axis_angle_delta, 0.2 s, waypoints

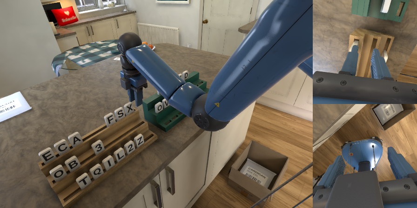R 446 -121 115, 4 1 -100, 0 -100 -1, 94. L 501 435 166, 11 4 -99, -89 -43 -12, 30. Base. Camera -85 509 549, 79 -21 -57, -31 -95 -8

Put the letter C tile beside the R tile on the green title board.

right position: 0.0 0.0 0.0; rotation: -0.95 -0.30 0.02 0.1
left position: -2.1 5.8 0.6; rotation: 0.98 -0.14 0.11 0.4
base: 0.0 0.0 0.0
